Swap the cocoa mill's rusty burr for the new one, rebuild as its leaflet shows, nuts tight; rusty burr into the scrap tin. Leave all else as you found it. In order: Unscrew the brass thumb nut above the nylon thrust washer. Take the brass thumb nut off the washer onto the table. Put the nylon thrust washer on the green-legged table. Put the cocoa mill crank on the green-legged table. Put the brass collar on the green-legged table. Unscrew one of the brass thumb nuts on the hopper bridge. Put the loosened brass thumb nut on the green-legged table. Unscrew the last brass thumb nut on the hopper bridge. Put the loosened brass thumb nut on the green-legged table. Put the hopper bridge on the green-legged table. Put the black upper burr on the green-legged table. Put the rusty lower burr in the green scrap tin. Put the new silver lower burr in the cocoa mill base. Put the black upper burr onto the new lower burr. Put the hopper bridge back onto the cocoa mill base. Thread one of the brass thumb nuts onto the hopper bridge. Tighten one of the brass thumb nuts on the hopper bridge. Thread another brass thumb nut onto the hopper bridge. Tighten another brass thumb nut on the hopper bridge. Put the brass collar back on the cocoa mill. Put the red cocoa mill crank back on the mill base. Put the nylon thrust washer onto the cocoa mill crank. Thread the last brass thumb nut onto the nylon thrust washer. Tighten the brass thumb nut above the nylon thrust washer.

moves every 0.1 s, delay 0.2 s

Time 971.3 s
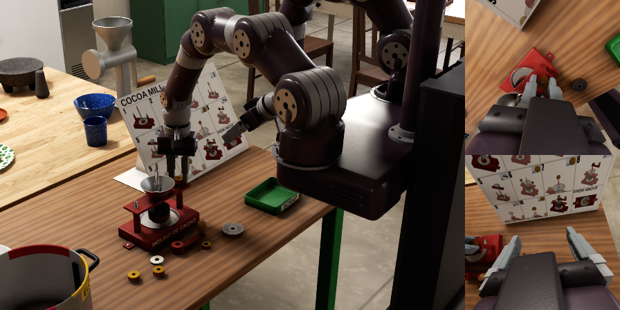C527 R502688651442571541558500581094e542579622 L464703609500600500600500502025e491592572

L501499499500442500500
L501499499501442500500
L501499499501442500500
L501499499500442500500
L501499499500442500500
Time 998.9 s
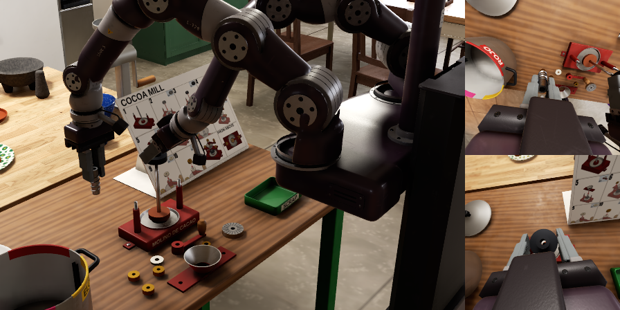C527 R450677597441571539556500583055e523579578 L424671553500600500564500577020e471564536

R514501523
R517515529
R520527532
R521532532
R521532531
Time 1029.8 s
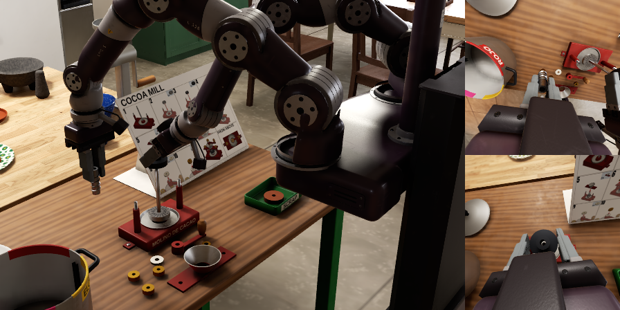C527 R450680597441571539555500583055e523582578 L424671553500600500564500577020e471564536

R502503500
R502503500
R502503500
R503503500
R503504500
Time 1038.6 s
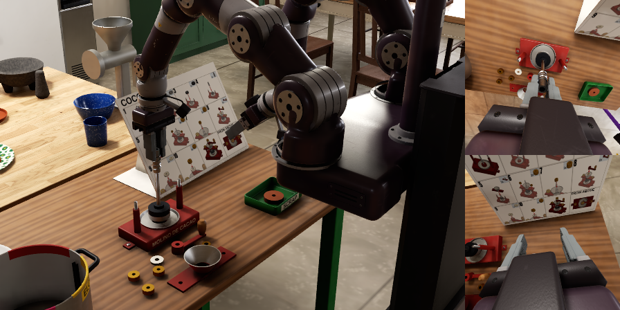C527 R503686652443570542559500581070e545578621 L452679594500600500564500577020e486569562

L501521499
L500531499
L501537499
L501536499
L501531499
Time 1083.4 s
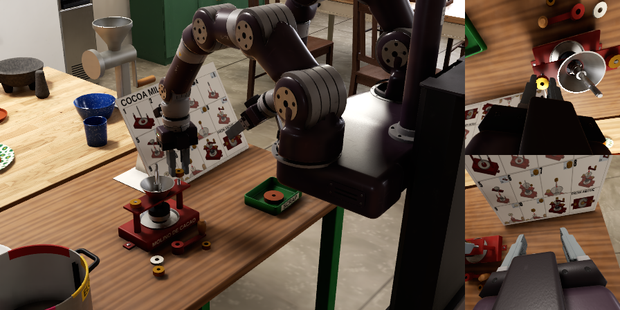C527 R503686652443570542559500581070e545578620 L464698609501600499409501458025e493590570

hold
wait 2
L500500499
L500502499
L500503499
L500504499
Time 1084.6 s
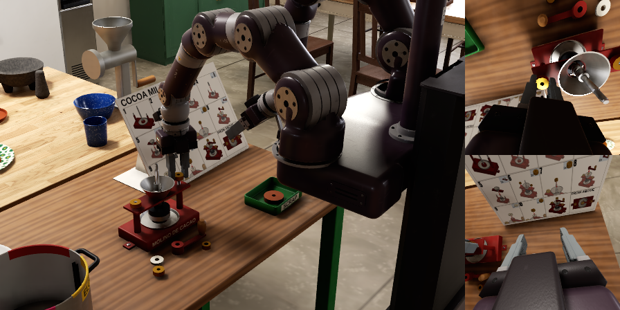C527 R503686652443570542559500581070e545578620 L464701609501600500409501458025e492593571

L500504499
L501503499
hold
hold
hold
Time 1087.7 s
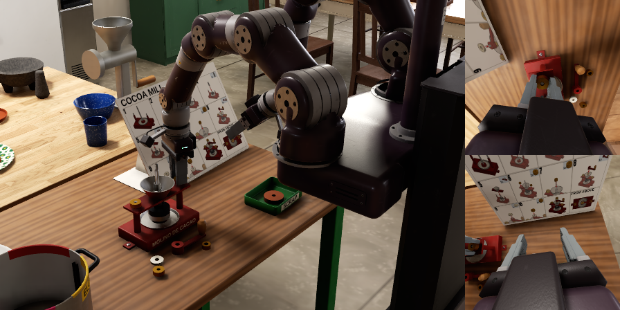C527 R503686652443570542559500581070e545578620 L464704609501600501539501408025e492594571

L499501498500555501500
L499501499500551501500
L499501499500532501500
hold
hold
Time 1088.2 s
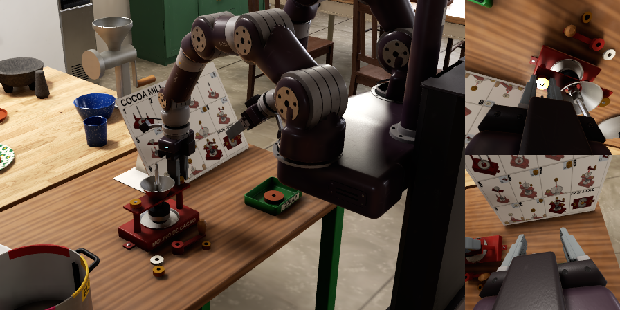C527 R503686652443570542559500581070e545578620 L464704609501600500442501418025e491595571

L499501499500501501500
hold
L500499499500500500500
hold
hold
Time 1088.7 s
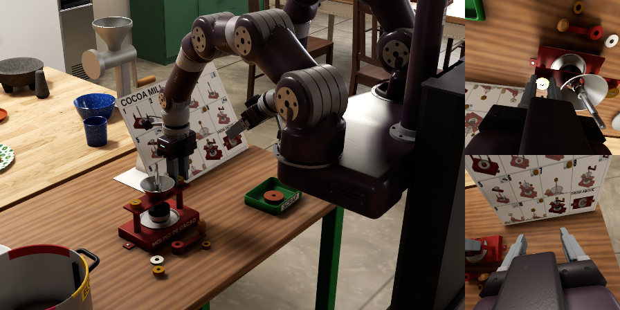C527 R503686652443570542559500581070e545578620 L464704609501600500434501424025e491595571

hold
L501499499
hold
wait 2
L501499499500496500510
L500500499500475500508
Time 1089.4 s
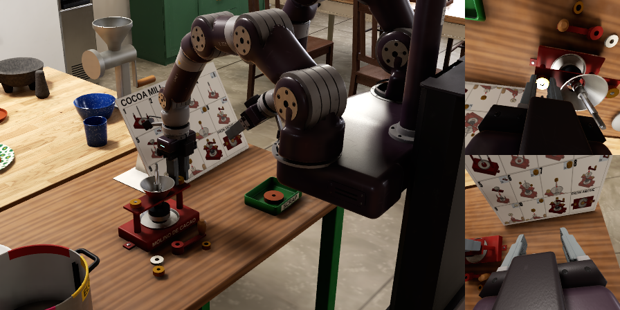C527 R503686652443570542559500581070e545578620 L464704609501600500435501424025e492594571

L500500499500453500500
L501500498500444501500
L501499498500442501500
L501498499500442500500
L501498499500442500500
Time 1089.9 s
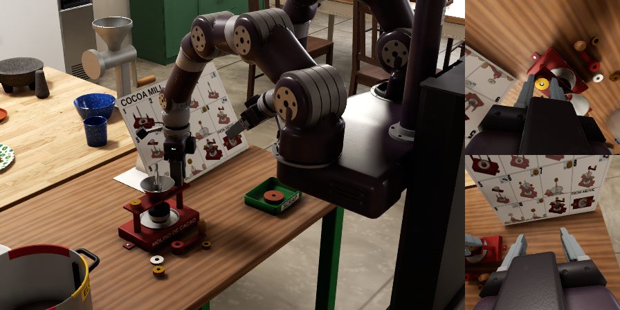C527 R503686652443570542559500581070e545578620 L464704609500600500500500400033e492594571

L501499499500442500500
L501499499500442500500
L500498499500442500500
L500498499500442500500
L501499499500442500500
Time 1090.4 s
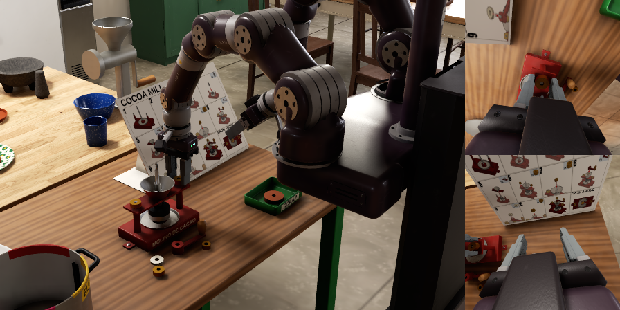C527 R503686652443570542559500581070e545578620 L464704609499600500590501456033e492594571

L501499499500442500500
L501499499501442500500
L501499499501441500500
L500499499500442500500
L500499499500442500500
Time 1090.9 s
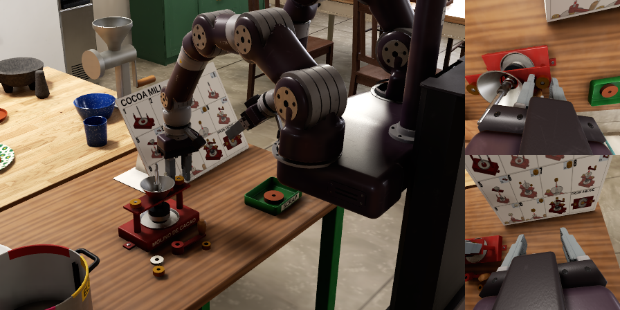C527 R503686652443570542559500581070e545578620 L464704609499600500578501562033e492593572

L501500499500442500500
L501500499500442500500
L501499499501442500500
L501499499501442500500
L501499498500442500500
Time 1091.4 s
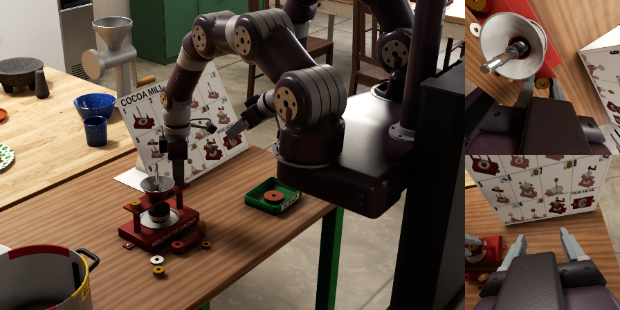C527 R503686652443570542559500581070e545578620 L464704609500600499478501598033e492594572

L501499499500442500500
L501499499500442500500
L501499499500442500500
L500499499501442500500
L500499499501446500500
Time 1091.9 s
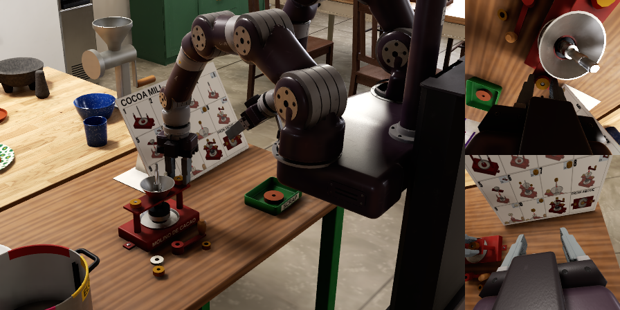C527 R503686652443570542559500581070e545578620 L464704609501600499403501523033e492594572

L501499499500467500500
L501499499500493500482
L500499499500523500500
L500499499500547501500
L501499499500557501500
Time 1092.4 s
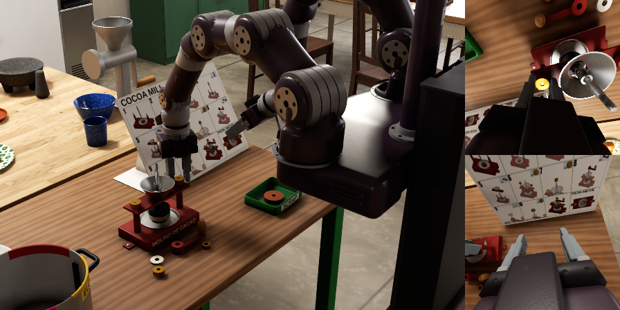C527 R503686652443570542559500581070e545578620 L464704608501600500405501468027e491594571

L501499499500559500500
L501499499500558500500
L501499499500558500500
L502499499500558500500
L502499499500559500500
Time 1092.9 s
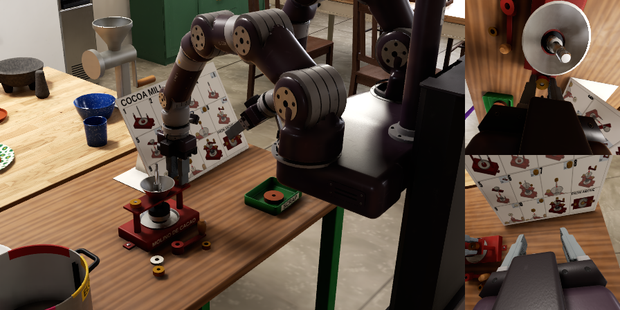C527 R503686652443570542559500581070e545578620 L464704609500600499427501568027e492594572

L502499499500558500500
L502499498500558500500
L502499498500559500500
L502499498500558500500
L502499497500558500500
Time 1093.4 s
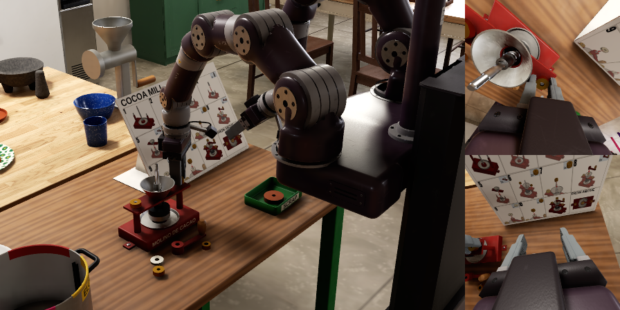C527 R503686652443570542559500581070e545578620 L464704609499600500530501595027e492594572

L502499497500558500500
L502499497499558500500
L501499497499558500500
L501499497499558500500
L501499497499558501500
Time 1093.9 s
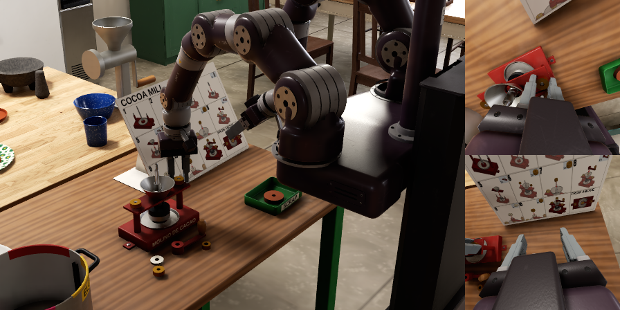C527 R503686652443570542559500581070e545578620 L464704609499600501599500514027e492593572

L501499497500558501500
L500499497500558500500
L500499497500558501500
L500499497500558501500
L500499498500558501500
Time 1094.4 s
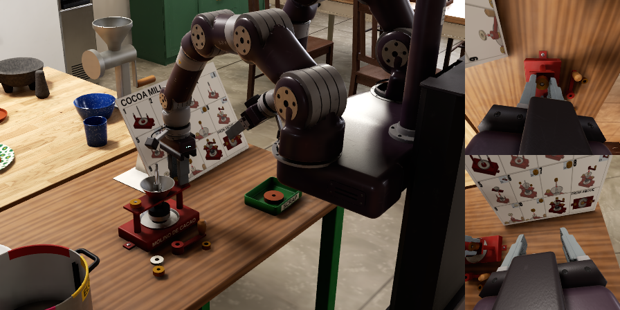C527 R503686652443570542559500581070e545578620 L464704609500600501556501417027e492593572

L500499498500558501500
L500499498500558500500
L500499498500554500500
L500499499500533500500
L500499499500511500500
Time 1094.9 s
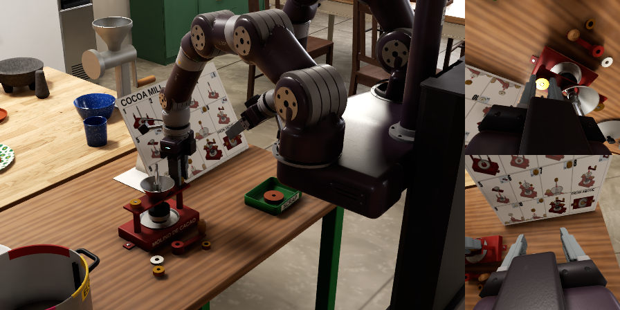C527 R503686652443570542559500581070e545578620 L464704609501600500450501413027e491594572

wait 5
L499499499
hold
hold
L500499499
hold
hold
hold
hold
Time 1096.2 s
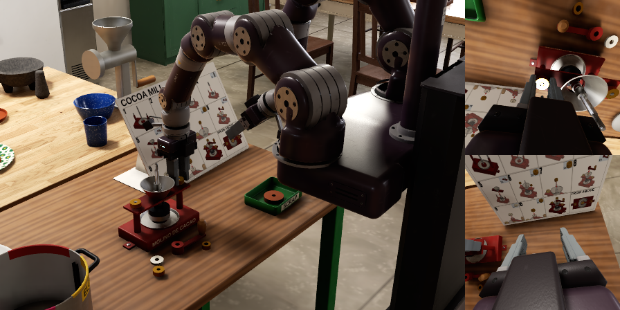C527 R503686652443570542559500581070e545578620 L464704609501600500435501424027e491594572

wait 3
L500499499500475501510
L499499499500450501506
L499499499500443500500
L500499499500442500500
L501499499500442500500
L501499499500442500500
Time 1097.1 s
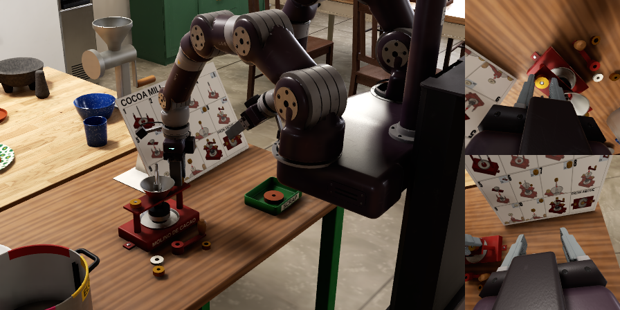C527 R503686652443570542559500581070e545578620 L464704609501600500499500400033e491594572

L501499498500441500500
L501500498500442500500
L501500499500442500500
L501499499500442500500
L501499499500442500500
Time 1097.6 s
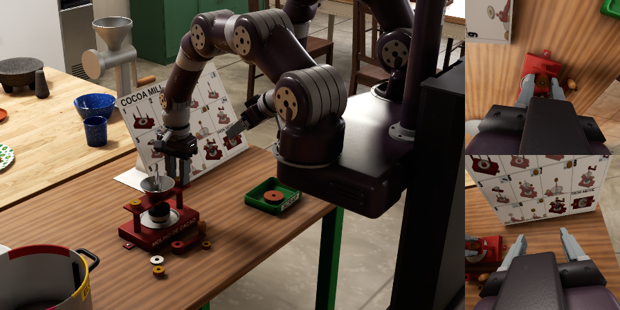C527 R503686652443570542559500581070e545578620 L464704608500600501590501456033e491593572

L501499499500442500500
L500499499500442500500
L500499499500442500500
L501499499500442500500
L501499499501442500500
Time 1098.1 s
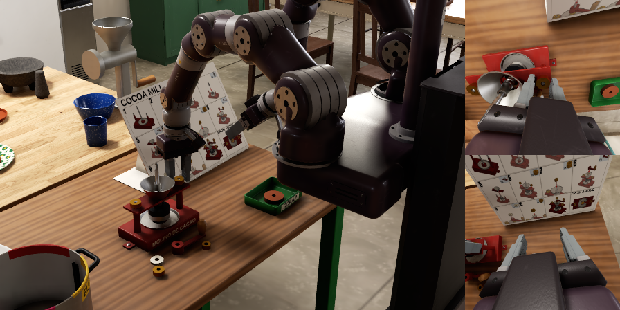C527 R503686652443570542559500581070e545578620 L464704609499600500579501562033e492594572

L501499499501442500500
L501499499500442500500
L501499499500442500500
L501499499501442500500
L500499499501442500500
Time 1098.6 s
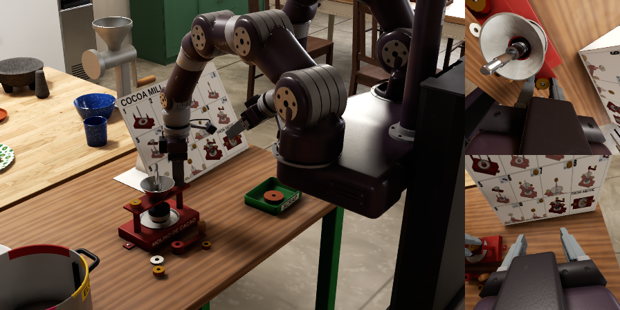C527 R503686652443570542559500581070e545578620 L464704608500600499478501598033e492594572

L500499499500442500500
L501499499500442500500
L501499499500442500500
L501499499500442500500
L501499499500446500500
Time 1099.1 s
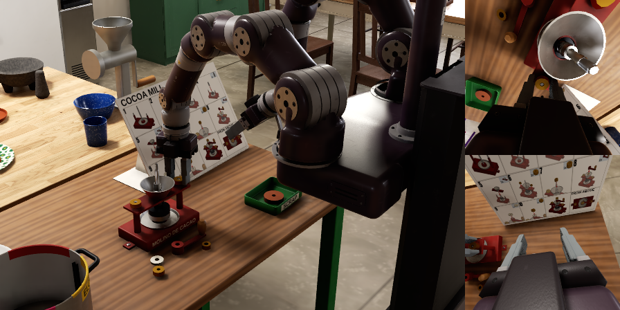C527 R503686652443570542559500581070e545578620 L464704608501600499403501523033e491594572

L500499499500467500500
L500499499500493500483
L501499499500523500500
L501499499501547501500
L500499499501557501500
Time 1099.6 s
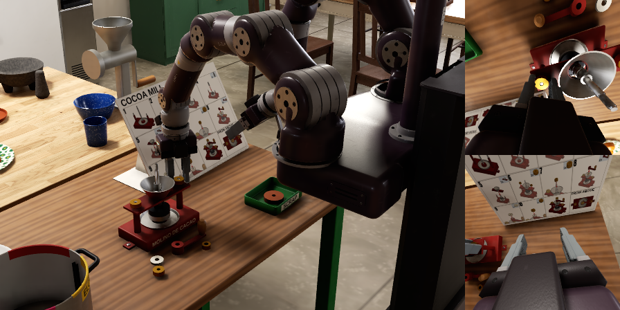C527 R503686652443570542559500581070e545578620 L464704609501600499405501468027e491594572

L500499499500559500500
L500499499500559500500
L500499499500558500500
L501499498500558500500
L501499498500558500500
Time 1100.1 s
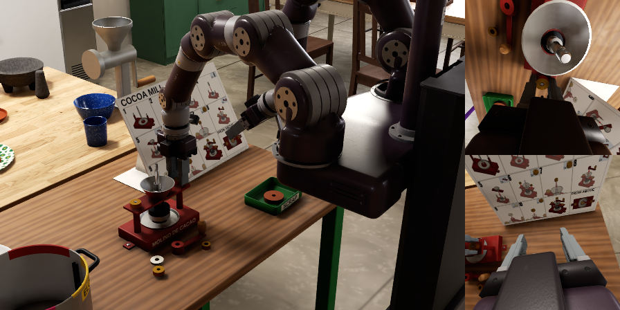C527 R503686652443570542559500581070e545578620 L464704609501600499427501569027e491594572

L501499498500558500500
L501499498500558500500
L501499498500558500500
L501499498500558500500
L501499497500558500500
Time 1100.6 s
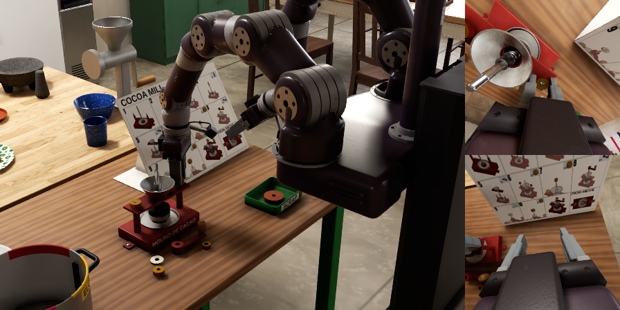C527 R503686652443570542559500581070e545578620 L464704609500600499530501595027e491594572

L501499497500558500500
L500499497500558500500
L500499497500558500500
L500499497500558500500
L500499497500558500500
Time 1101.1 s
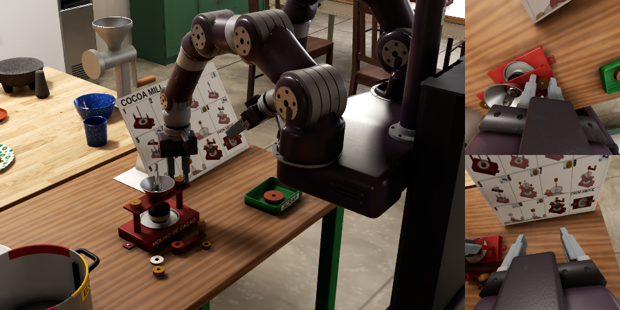C527 R503686652443570542559500581070e545578620 L464704609499600500599500514027e492594572

L500499497500558501500
L499499497500558501500
L499499497500559501500
L499499497500558501500
L499499497500558501500
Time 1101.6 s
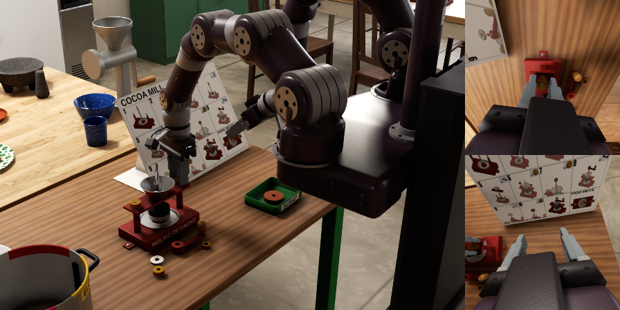C527 R503686652443570542559500581070e545578620 L464704609501600501556500417027e491594572

L499499498500558501500
L499499498500558501500
L499499498500554500500
L499499498500533500500
L499499498501511500500
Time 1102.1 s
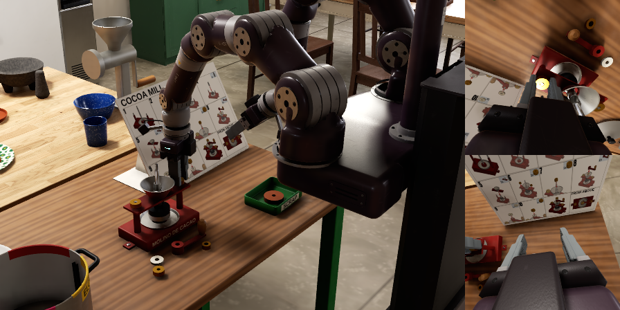C527 R503686652443570542559500581070e545578620 L464704609501600500450501413027e491594572

hold
L499499498500500500500
hold
hold
L500499499500500500500
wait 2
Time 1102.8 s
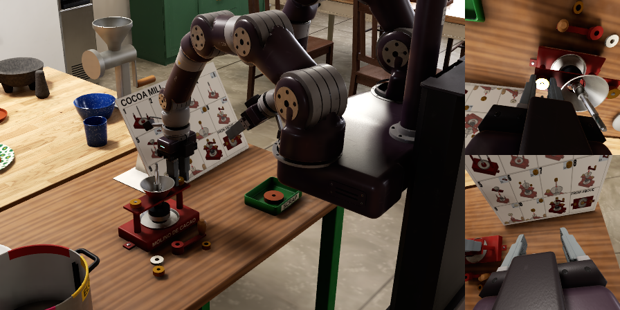C527 R503686652443570542559500581070e545578620 L464704609501600500434501425027e491594572

hold
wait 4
L500499499500496500510
L500499499500476501506
L500499498500455500500
L500499499501447500500
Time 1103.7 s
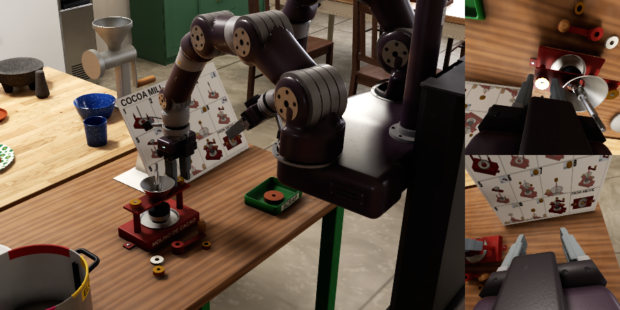C527 R503686652443570542559500581070e545578620 L464704609501600500440500420037e491594572

L500499499500446500500
L501499498500446500500
L501499499500446500500
L501499500500446500500
L500499499500445500500
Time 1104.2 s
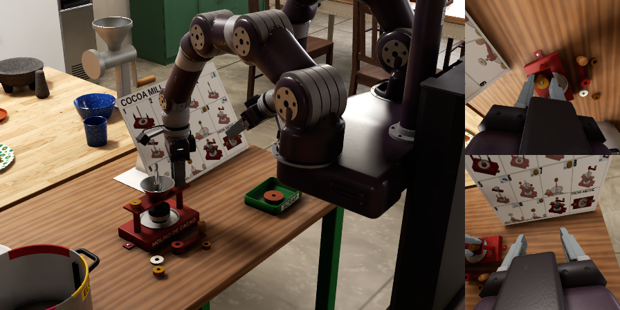C527 R503686652443570542559500581070e545578620 L464704608500600501536501407033e491594572

L500499499500445500500
L501499499500446500500
L501499499500446500500
L501499499500446500500
L501499499500446500500
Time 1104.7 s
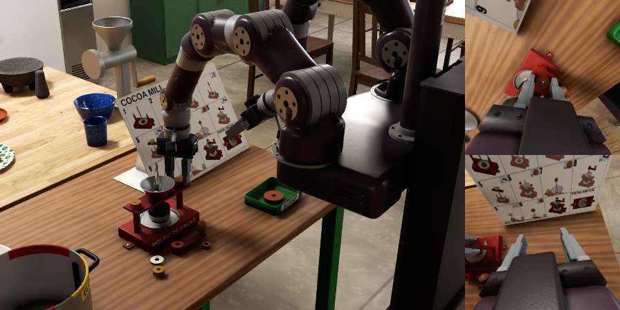C527 R503686652443570542559500581070e545578620 L464704609499600500599501485033e491593572

L500499499500446500500
L500499499500446500500
L501499499501446500500
L501499499501445500500
L501499499500449499500
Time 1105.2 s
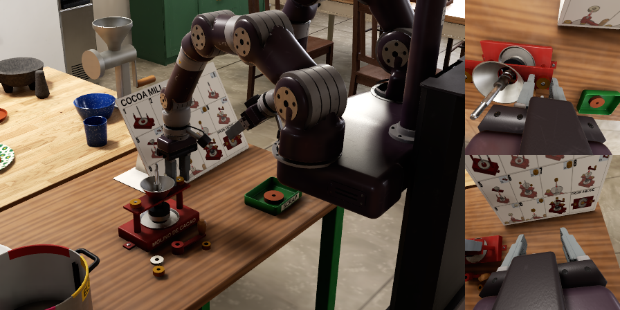C527 R503686652443570542559500581070e545578620 L464704609499600499563501578033e492594572

L501499499500469500500
L501499499500493500483
L501499499500516500500
L500499498500533500500
L500499498500540500500
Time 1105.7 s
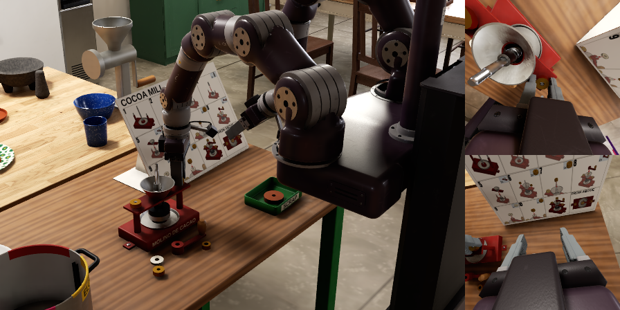C527 R503686652443570542559500581070e545578620 L464704609500600499513501599027e492594572

L500499498500542500500
L500499498500542500500
L500499498500541500500
L500499498500541500500
L500499497500541500500
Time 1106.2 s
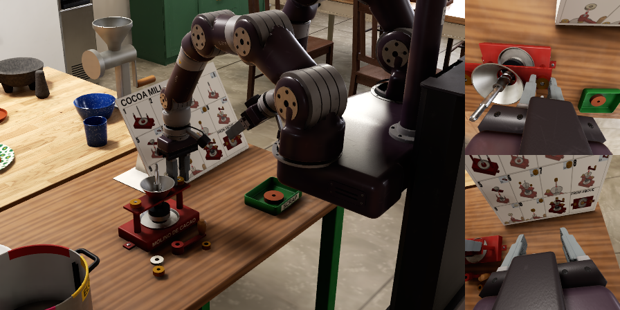C527 R503686652443570542559500581070e545578620 L464704609499600500578501562027e491594572

L500500497500541500500
L500500497500541500500
L500499497500541500500
L500499497500541500500
L500499497500541500500
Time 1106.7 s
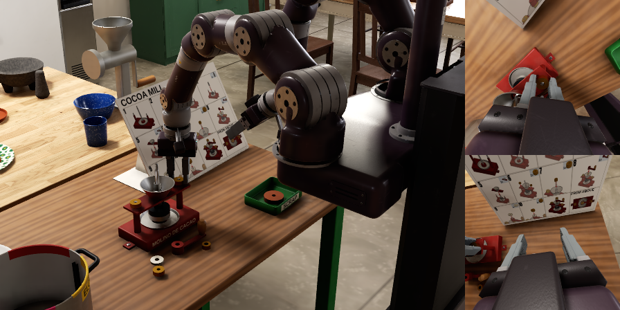C527 R503686652443570542559500581070e545578620 L464704609500600501599500489027e491594572

L500499498500539501500
L500499499500529501500
L501499500500519500500
L501499500500515500500
L501499499500497500500
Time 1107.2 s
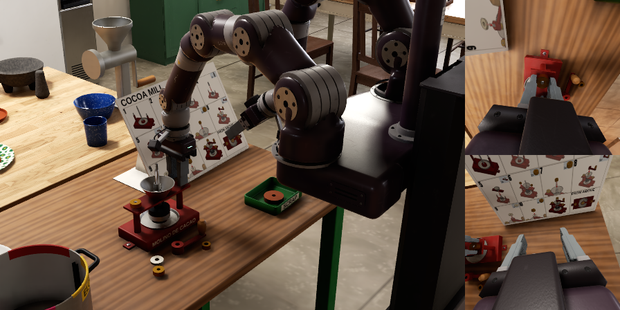C527 R503686652443570542559500581070e545578620 L463704608500600501572501430025e491593572

hold
hold
hold
hold
L501499499500499500510
L501499499500499500509
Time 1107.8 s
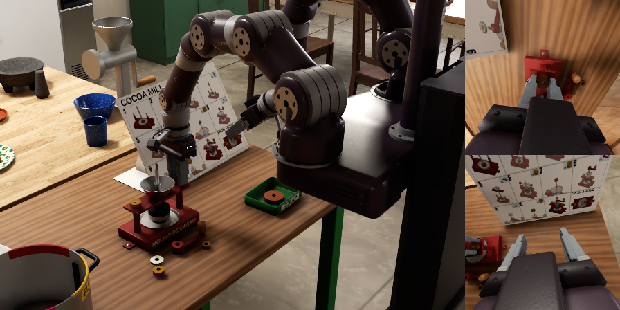C527 R503686652443570542559500581070e545578620 L464704609500600500571500429025e491594572

hold
hold
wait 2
L501489499
L502480498500498500500
L507476493500492500500
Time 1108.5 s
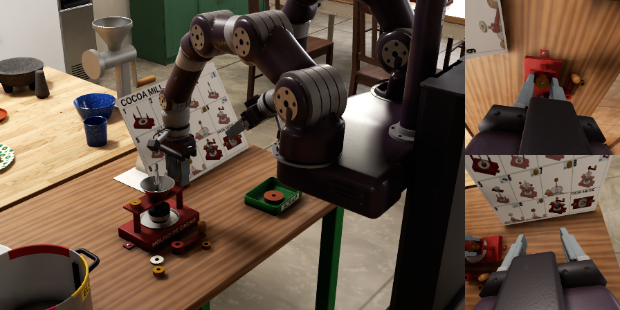C527 R503686652443570542559500581070e545578620 L464704608500600500572500430034e491594572

L513478487500483500504
L519488478500469500500
L523501470500458500500
L522516465500454500500
L518527465500454499500
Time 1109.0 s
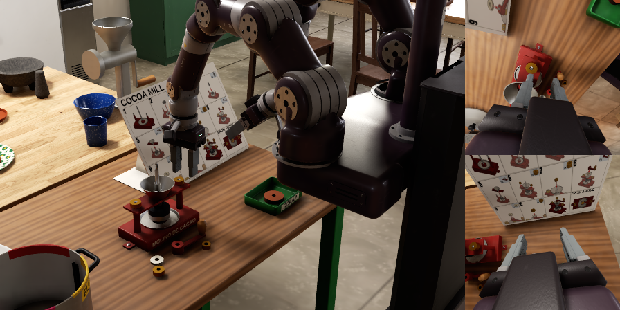C527 R503686652443570542559500581070e545578620 L470695602499600501592501461038e494581569

L515532466500455499500
L513534467499457499500
L512534468500459500500
L512533469500461500500
L510526475500469500500
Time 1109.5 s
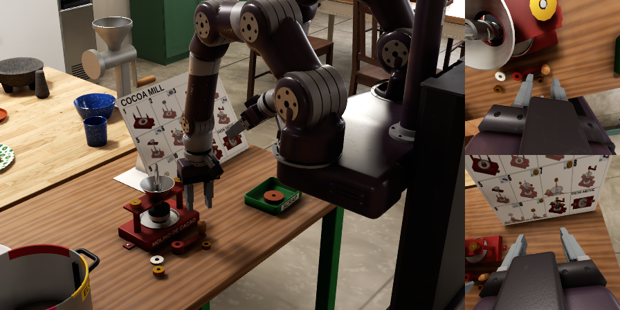C527 R503686652443570542559500581070e545578620 L479711583500600500590500544038e494586566

L507517483500478500500
L504508492500488500500
hold
L501499499
hold
